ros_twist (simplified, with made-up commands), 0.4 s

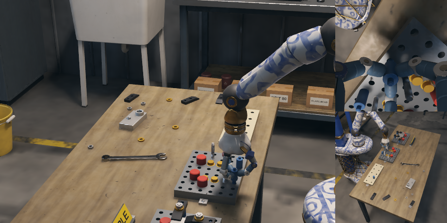R 420 -66 52, -1 2 -100, 99 -16 -1, 15, tips 0 -16 132, 13 7 132, -13 7 132. Base. Camera 597 1322 944, 1 -90 -44, -100 0 -2

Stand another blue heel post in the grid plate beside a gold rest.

twist: {linear: {x: 0.000, y: 0.000, z: -0.025}, angular: {x: 0.00, y: 0.00, z: 0.00}}
gripper: {position: 0.000}
thumb: {thumb_x: 0.000, thumb_y: 0.000, thumb_z: 0.000}
index: {index_x: 0.000, index_y: 0.000, index_z: 0.000}
middle: {middle_x: 0.000, middle_y: 0.000, middle_z: 0.000}
cmd_vel: {linear: {x: 0.000, y: 0.000}, angular: {z: 0.000}}
